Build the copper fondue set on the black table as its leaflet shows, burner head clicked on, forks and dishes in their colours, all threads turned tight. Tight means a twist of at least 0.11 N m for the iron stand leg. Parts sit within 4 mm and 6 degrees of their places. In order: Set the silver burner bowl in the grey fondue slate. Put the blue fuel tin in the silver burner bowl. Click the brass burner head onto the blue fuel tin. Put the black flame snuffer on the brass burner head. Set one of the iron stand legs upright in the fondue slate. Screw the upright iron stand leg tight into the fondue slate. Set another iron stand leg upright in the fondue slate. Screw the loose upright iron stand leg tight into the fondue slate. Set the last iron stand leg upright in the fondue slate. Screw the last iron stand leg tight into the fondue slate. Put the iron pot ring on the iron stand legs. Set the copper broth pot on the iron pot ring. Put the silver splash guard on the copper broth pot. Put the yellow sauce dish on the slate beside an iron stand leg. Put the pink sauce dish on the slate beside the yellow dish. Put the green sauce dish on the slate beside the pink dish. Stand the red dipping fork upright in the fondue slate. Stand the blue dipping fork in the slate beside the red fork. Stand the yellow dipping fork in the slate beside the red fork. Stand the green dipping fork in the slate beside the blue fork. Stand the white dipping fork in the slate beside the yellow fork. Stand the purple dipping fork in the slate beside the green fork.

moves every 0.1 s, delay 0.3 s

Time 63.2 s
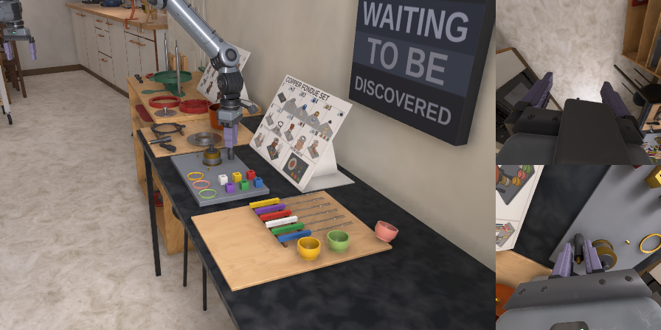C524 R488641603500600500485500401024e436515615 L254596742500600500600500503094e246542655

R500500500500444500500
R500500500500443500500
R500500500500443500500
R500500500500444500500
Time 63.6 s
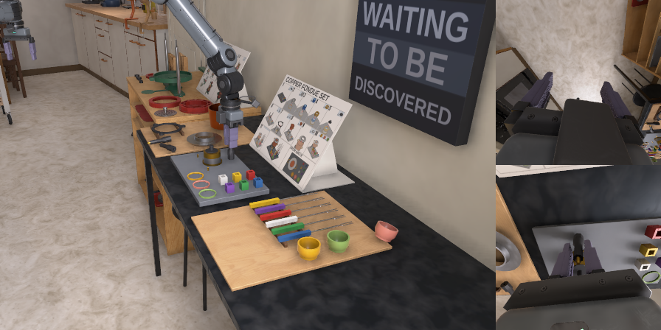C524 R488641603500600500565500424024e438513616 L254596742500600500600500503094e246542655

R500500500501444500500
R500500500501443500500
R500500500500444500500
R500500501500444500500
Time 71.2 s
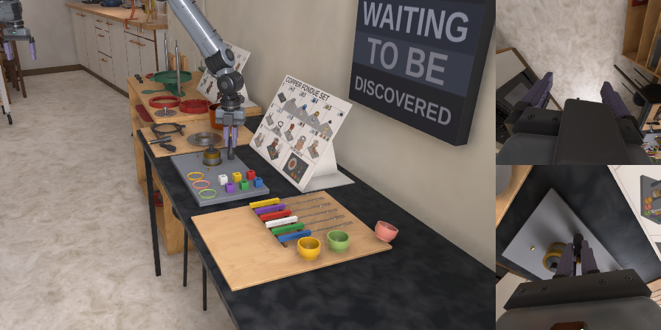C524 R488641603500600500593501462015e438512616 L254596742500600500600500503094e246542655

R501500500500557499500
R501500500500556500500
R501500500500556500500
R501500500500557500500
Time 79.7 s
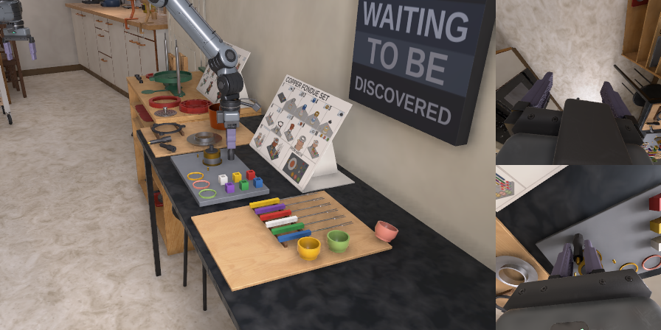C524 R488642603500600500532500405025e437515616 L254596742500600500600500503094e245542655

R500500500501449500500
R500500500501450500500
R500500500500450500500
R500500500500449500500
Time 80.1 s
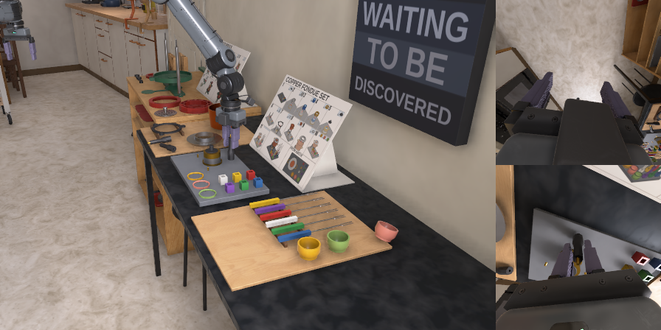C524 R488642603500600500590500456025e438513617 L254596742500600500600500503094e245542655

R500500500500461500484
R500500500500482500500
hold
R500500500500500500500
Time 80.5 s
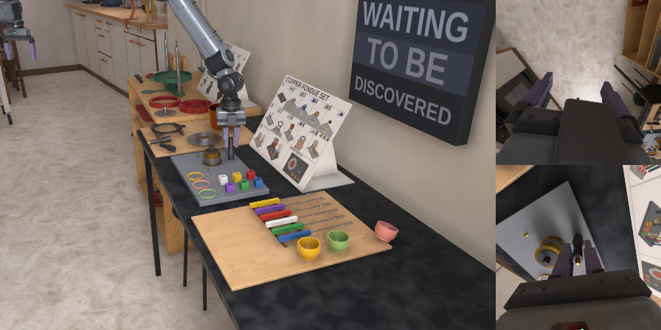C524 R488642603499600500595501530025e439513618 L254596742500600500600500503094e245542655

hold
hold
R500500500500512500500
R500500500500533500500
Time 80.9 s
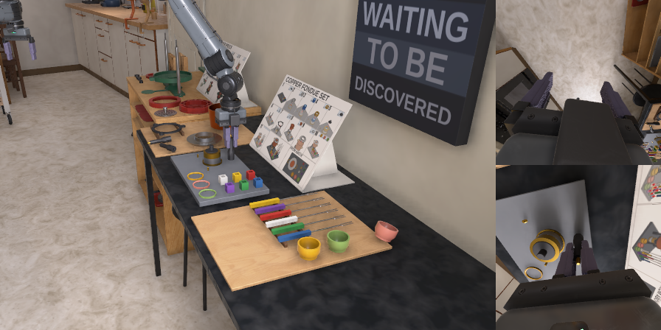C524 R488642603499600500592500538016e439513618 L254596742500600500600500503094e245542655

R500500500500547500500
R500500500500551500500
R500500500500550500500
R501500500500551500500
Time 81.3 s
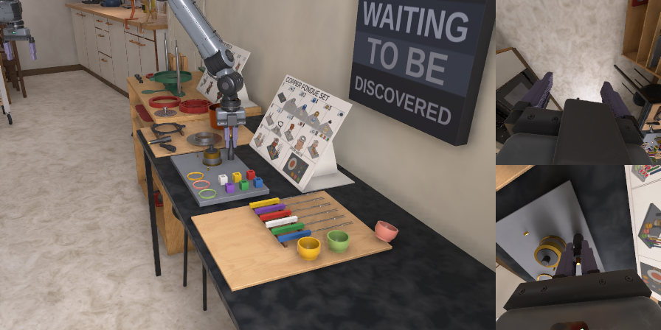C524 R488642603500600500600500496016e439513617 L254596742500600500600500503094e245542655

R501500500500551500500
R501500500500551500500
R501500500500551500500
R501500500500551500500
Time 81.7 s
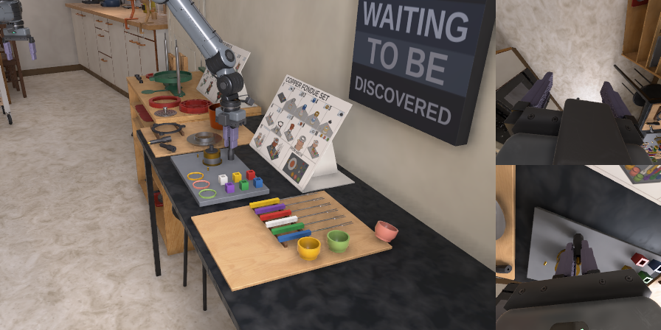C524 R488642603500600500568500427016e437514616 L254596742500600500600500503094e245542655

R501500500500551500500
R501500500500550500500
R501500500500551500500
R501500500500551500500
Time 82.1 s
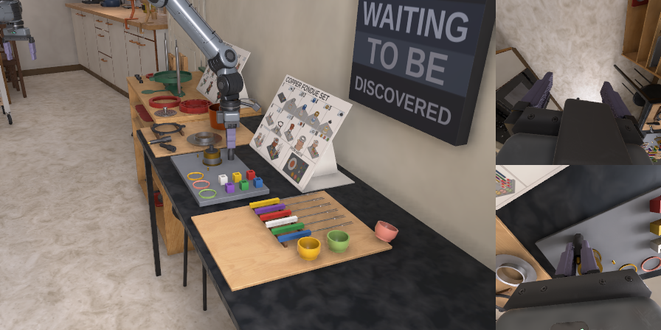C524 R488642603500600500496500400016e436516615 L254596742500600500600500503094e245542655

R501500500500551500500
R501500500500551500500
R501500500500539500500
R500500500500518500500
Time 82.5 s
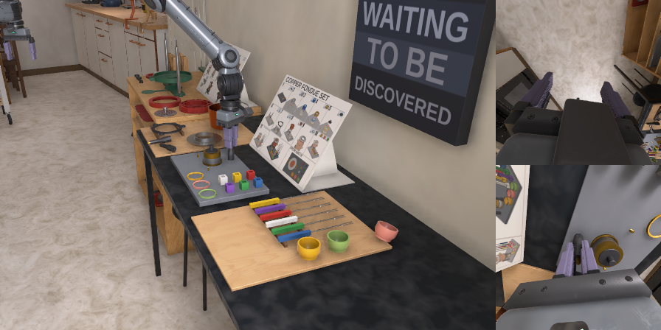C524 R488642603500600500427500432016e434520618 L254596742500600500600500503094e245542655

hold
hold
hold
hold
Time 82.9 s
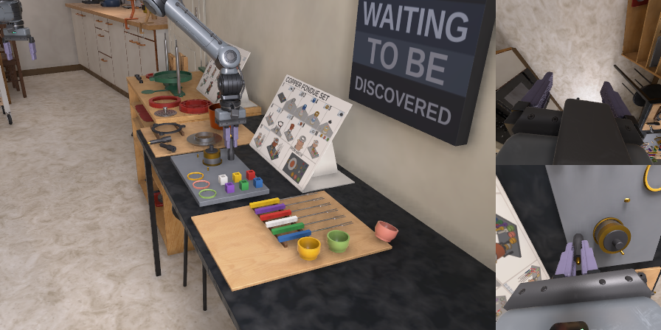C524 R488642603500600500408500462016e433523622 L254596742500600500600500503094e245542655

R500500500500500500510
R500500500500500500509
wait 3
R500500500
R500500500500487500500
R501500500500464500500
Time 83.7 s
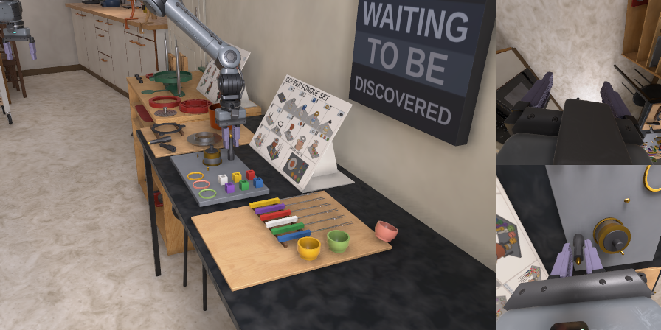C524 R488642603500600500408500462026e433523622 L254596742500600500600500503094e245542655

R501500499500448500500
R500500500500443500500
R499500501500443500500
R500500500500444500500
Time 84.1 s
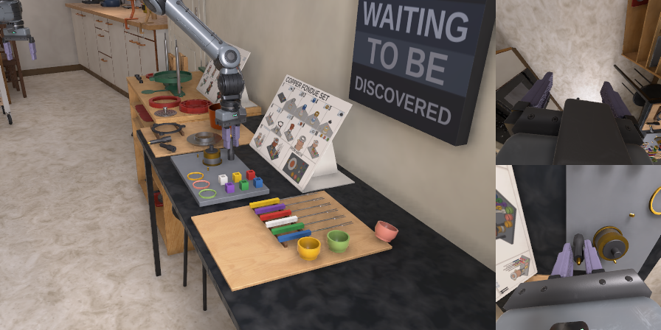C524 R489642603500600500435500424025e434520618 L254596742500600500600500503094e245542655

R500500500501444500500
R500500500501443500500
R500500500500444500500
R500500501500444500500
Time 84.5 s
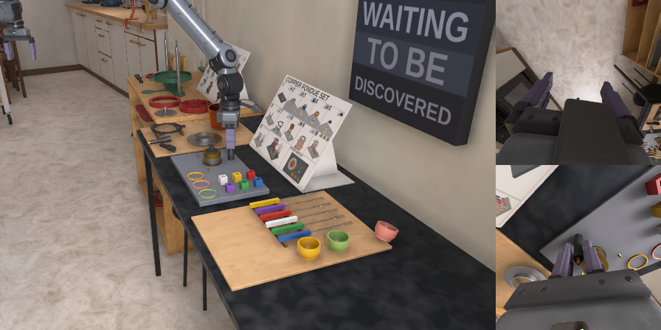C524 R488642603500600500517500401025e436516615 L254596742500600500600500503094e245542655

R500500500500444500500
R501500499500444500500
R500500500500443500500
R500500501501443500500
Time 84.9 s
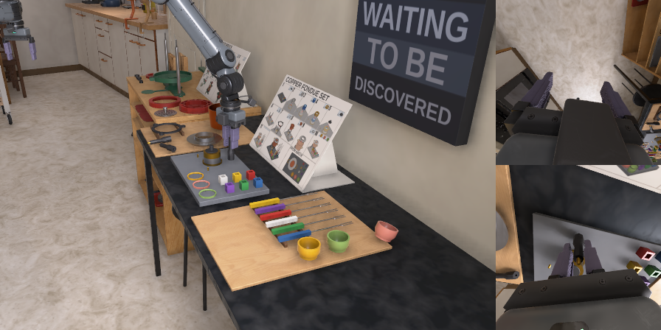C524 R488642603500600500586500449025e438514616 L254596742500600500600500503094e245542655

R500500500501444500500
R500500500500444500500
R500500500500443500500
R500500500500443500500
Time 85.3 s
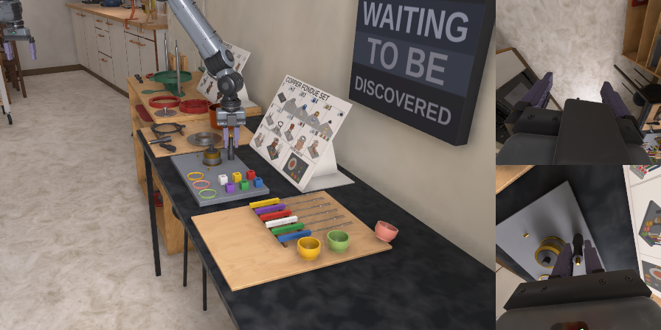C524 R488642603499600500594500534025e439513618 L254596742500600500600500503094e245542655

R500500500500457500484
R500500501500480500500
R500500500
hold
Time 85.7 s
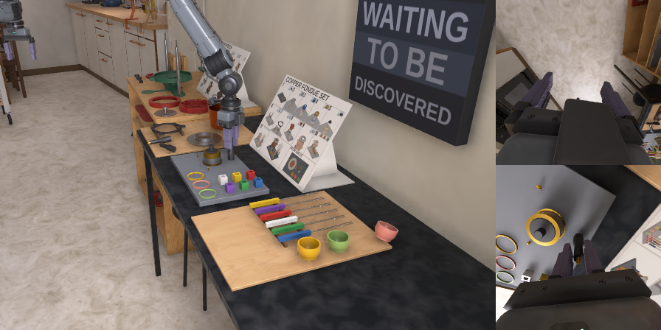C524 R488642603499600500542500591025e439513621 L254596742500600500600500503094e245542655

hold
hold
R500500500500514500500
R501500500500537500500
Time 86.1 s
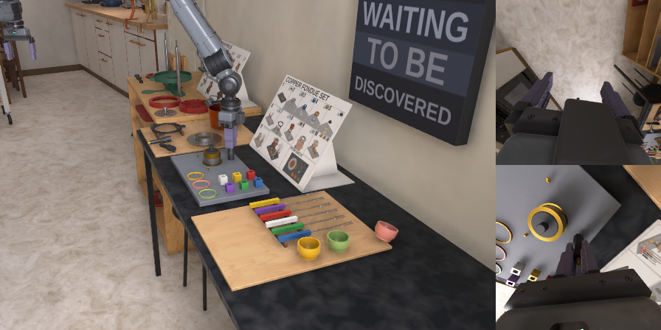C524 R488642603499600500538500593016e439513621 L254596742500600500600500503094e245542655

R500500500500552500500
R500500500500557500500
R500500500500558500500
R500500500500558500500
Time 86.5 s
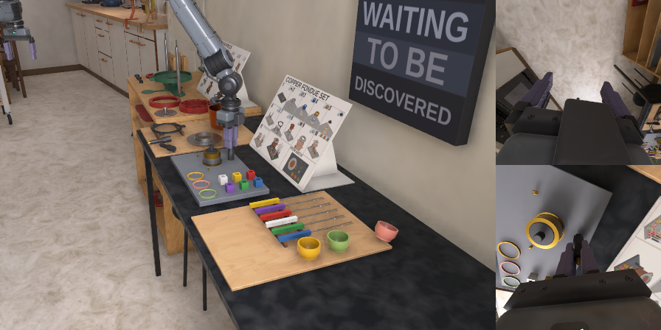C524 R488642603499600500576500565015e439513619 L254596742500600500600500503094e245542655

R501500500500557500500
R501500500500557500500
R500500500500558500500
R500500500500557500500
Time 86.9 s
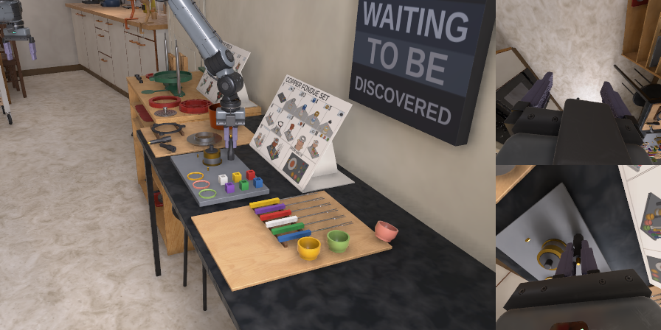C524 R488642603500600500598500482015e438513617 L254596742500600500600500503094e245542655

R500500500500557500500
R500500500500557500500
R501500500500558500500
R501500500500558500500
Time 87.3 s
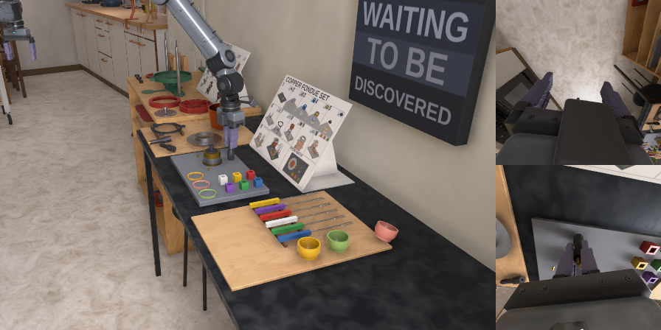C524 R488642603500600500548500412015e437515616 L254596742500600500600500503094e245542655

R501500500500557500500
R501500500500557500500
R499500500500545500500
R499500500500522500500
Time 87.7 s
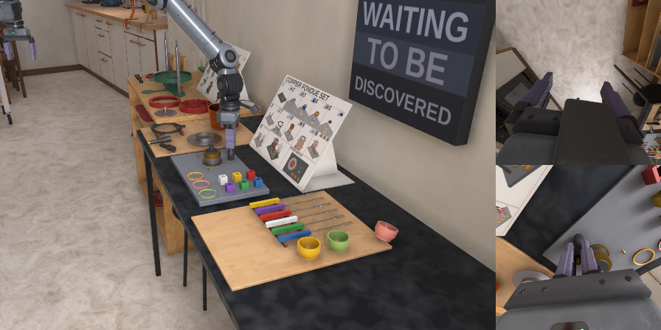C524 R489642603500600500463500407016e435518617 L254596742500600500600500503094e245542655

hold
hold
hold
hold
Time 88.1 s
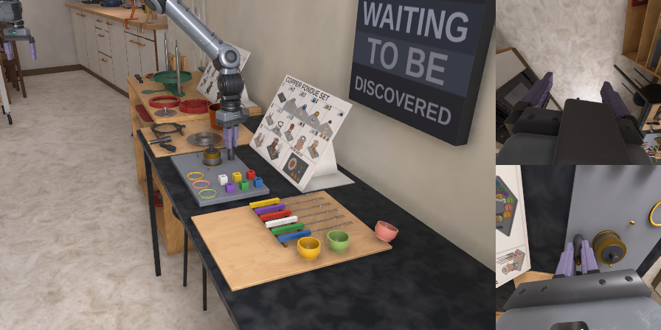C524 R488642603500600500429500430016e434521618 L254596742500600500600500503094e245542655

R500500501500500500513
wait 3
R500500500
hold
R499495498
R499485499499500499500
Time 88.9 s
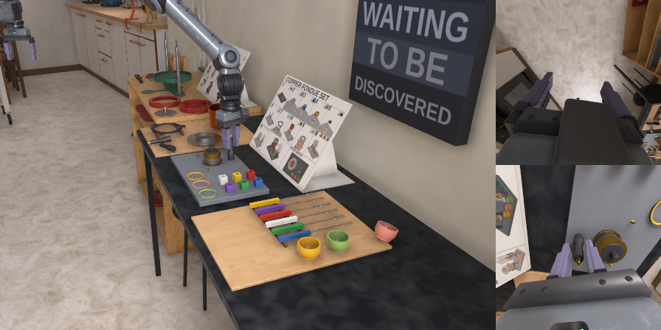C524 R488642603500600500429500430029e434521618 L254596742500600500600500503094e245542655

R502476499498500498504
R498475502497500497500
R489479507496500495500
R482481509495500494500
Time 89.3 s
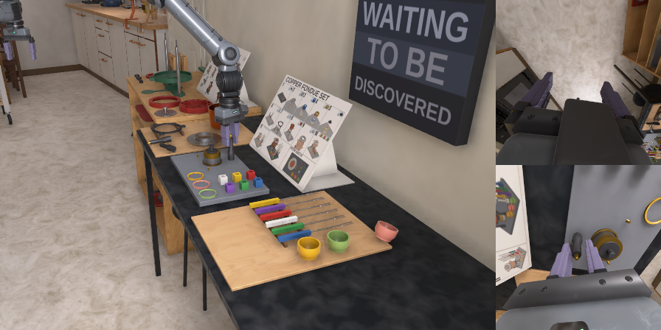C524 R488636602502600498429500430029e435511607 L254596742500600500600500503094e245542655

R473487514493500493500
R460498521490500491500
R448507524488500489500
R444510525487500487500
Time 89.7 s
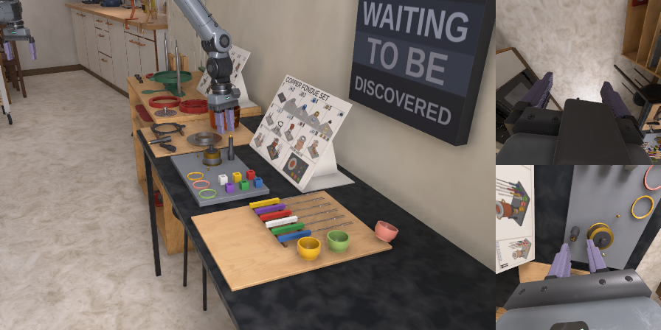C524 R481628606512599489429500430033e439494599 L254596742500600500600500503094e245542655

R446508525486500487500
R448507525486500487500e476548498
R448507526486500487500
R446507526486500487500
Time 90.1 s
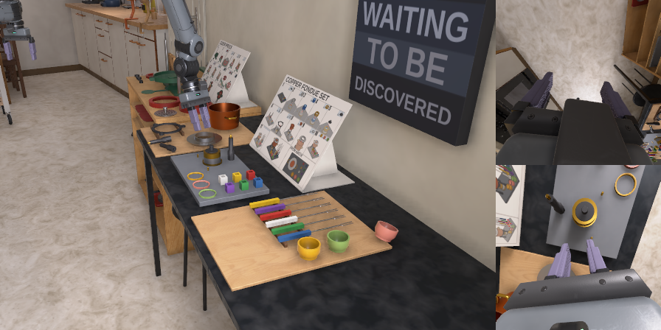C524 R458631617529591470428500430033e435501598 L254596742500600500600500503094e245542655

R449508526486499487500
R453511523487499488500
R463515518490500491500
R480521510495500495500
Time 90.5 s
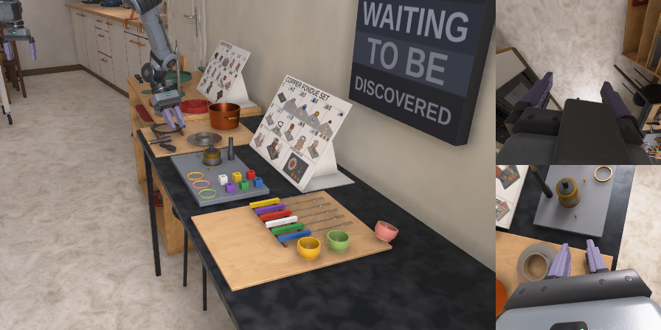C524 R435634628546576453429500430033e419526601 L254596742500600500600500503094e245542655

R496520503
R502510499
R500503499
hold
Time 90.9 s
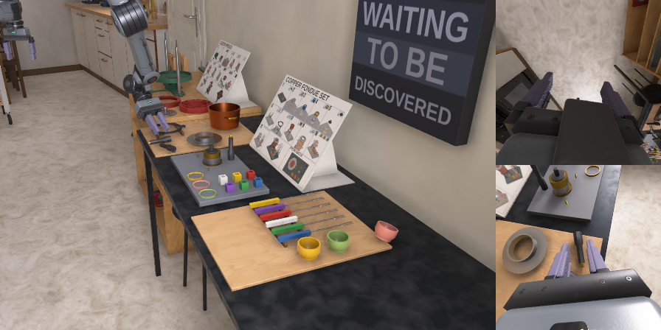C524 R425642633553566447429501430033e412538611 L254596742500600500600500503094e245542655

hold
hold
hold
R501509499
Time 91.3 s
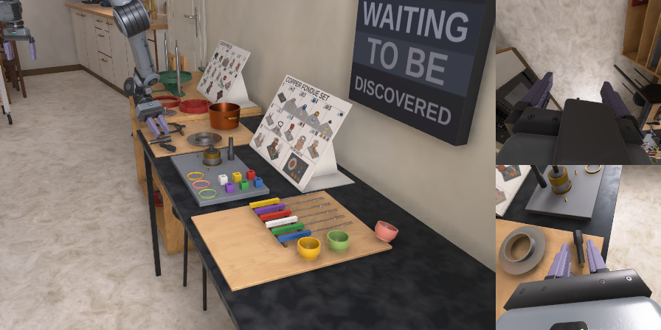C524 R425642633552567447429500430033e412538612 L254596742500600500600500503094e245542655

R502517499500499500500
R502518500
R502517499
R502515498
R502513499500500500476
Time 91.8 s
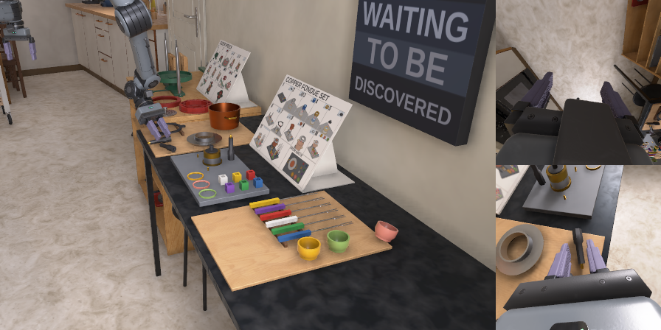C524 R426647633553567447429500429033e413539617 L254596742500600500600500503094e245542655

R501508500
hold
hold
hold
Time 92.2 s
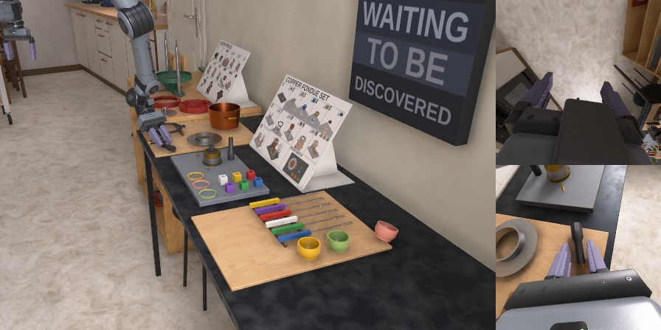C524 R427653632553566447429500429033e413541621 L254596742500600500600500503094e245542655

R500500500
R500498500500499501500
R501488502503492504500
R502479503505485507500
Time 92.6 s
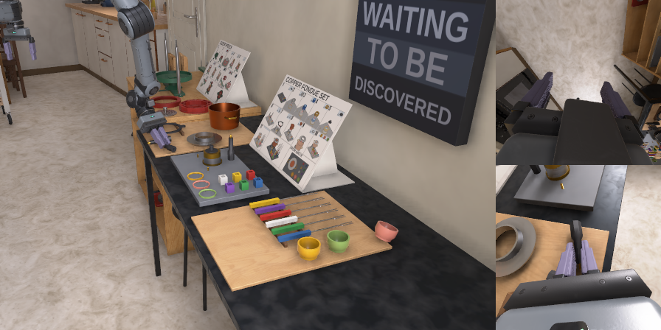C524 R427654632553567447429500429015e413541621 L254596742500600500600500503094e245542655

R507478500506478511500
R509484498505473516500e545452493
R511489494503472518500e537452493
R510493493503471518500e530457496
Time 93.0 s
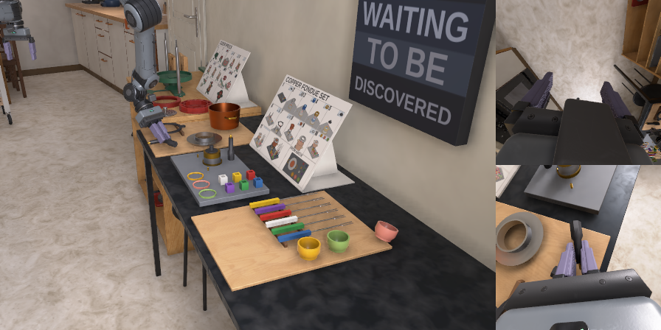C524 R427647634555576464446499416015e425530617 L254596742500600500600500503094e245542655

R511495494503470518500
R512495494502470519500
R511494493500470519500
R511494492498470518500
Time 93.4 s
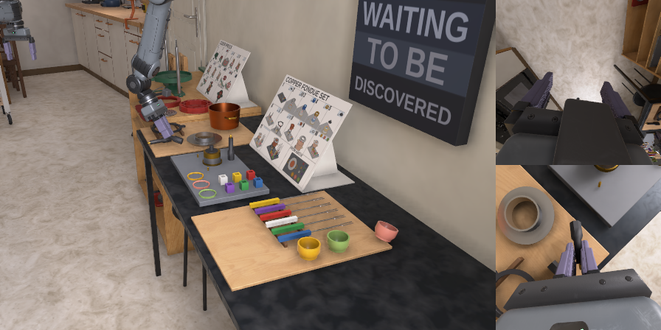C524 R432643631542590489488493401015e439511615 L254596742500600500600500503094e245542655

R511494491496470518500
R511494490494471517500
R512493489491471516500
R511493488489470515500
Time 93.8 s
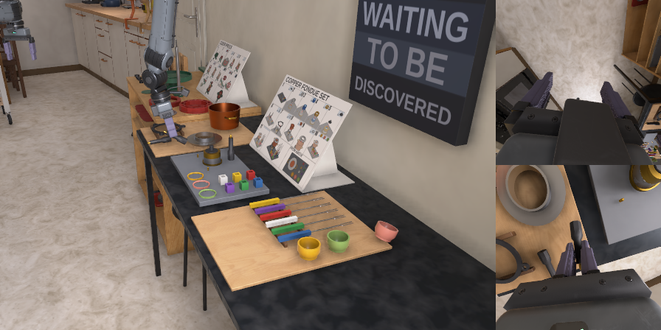C524 R436641627516599500535494407015e443499611 L254596742500600500600500503094e245542655

R512493488488471514500
R513493487486471512500
R514492487485471510500
R515492486484471508500
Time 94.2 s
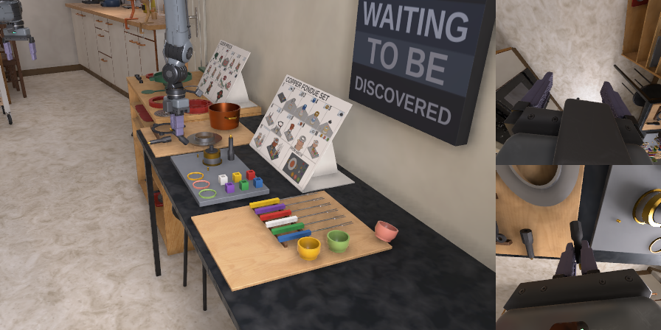C524 R441638622495599487574495433015e445495613 L254596742500600500600500503094e245542655

R516492486482470506500
R517492486481470505500e501514526
R518491487481471503500e501514528
R519491487481471501500e499515527
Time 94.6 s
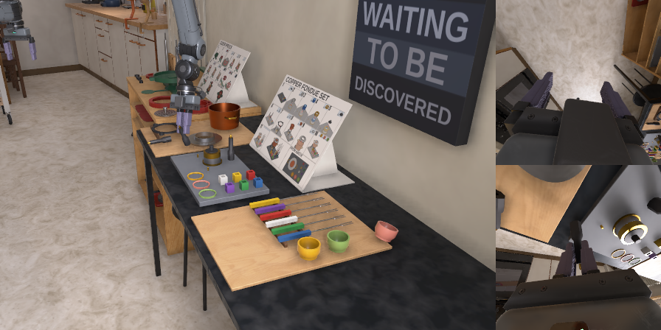C524 R447634615494592461596494473015e446499621 L254596742500600500600500503094e245542655

R519492488482470500500e497516525
R517495489483472500500
R513506493487480499500
R507515497493489499500
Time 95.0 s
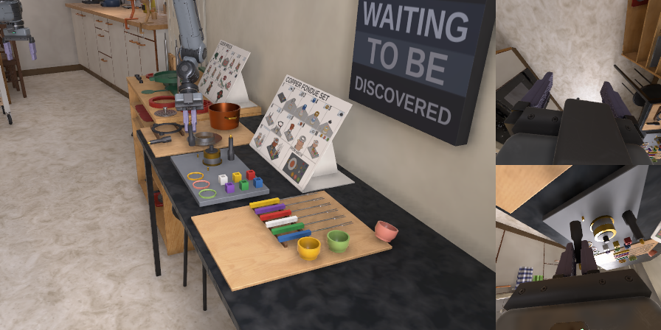C524 R455631609514578439598497519015e446505632 L254596742500600500600500503094e245542655

R502512499
hold
hold
hold
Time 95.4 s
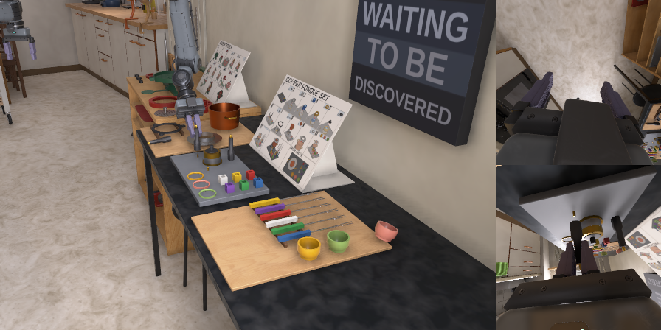C524 R459635607527569433593500538015e442514639 L253596742500600500600500503094e245542655

hold
R500505500499500500500
R500509500
R499511500
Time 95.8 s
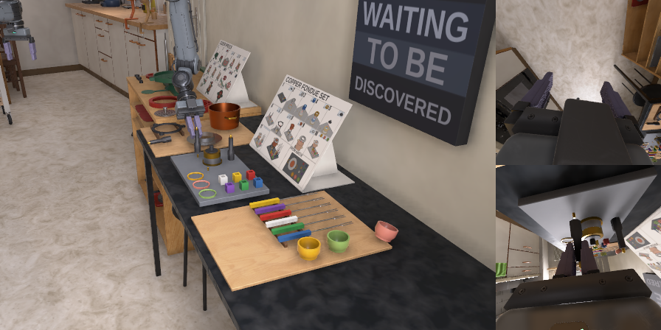C524 R459635607527569433593500538015e442513639 L254596742500600500600500503094e245542655

R500509500
R500505500
R500501500
hold
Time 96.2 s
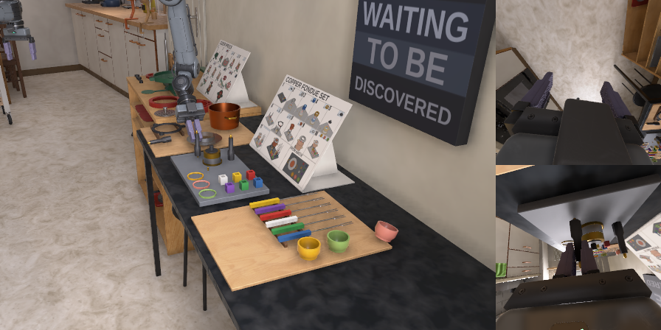C524 R459639607527569433593500538015e439518641 L254596742500600500600500503094e245542655

hold
hold
R500501500500500500512
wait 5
R500500499505500502500
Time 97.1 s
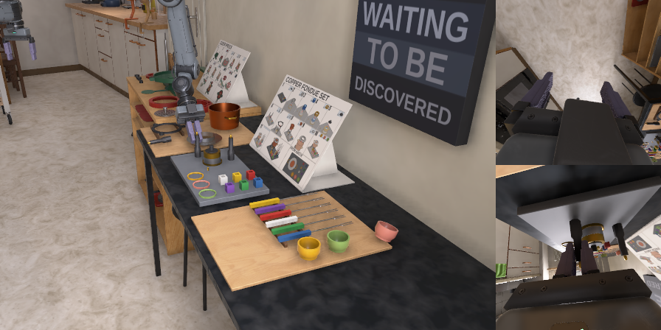C524 R459639607527569433593500538016e439518641 L254596742500600500600500503094e245542655

R501501498515500506500
R502500497523500509500
R501499497525500510500
R500501499525500510500
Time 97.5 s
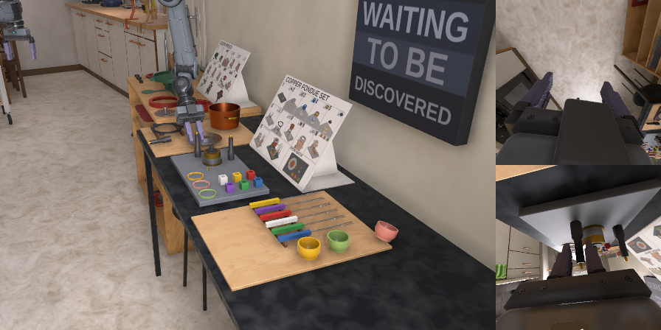C524 R459640608525574437593500538027e442513636 L253596743500600500600500503094e245542655

R500502501526500510500
R500501500526500510500
R501501500526500510500
R500501500520499508500
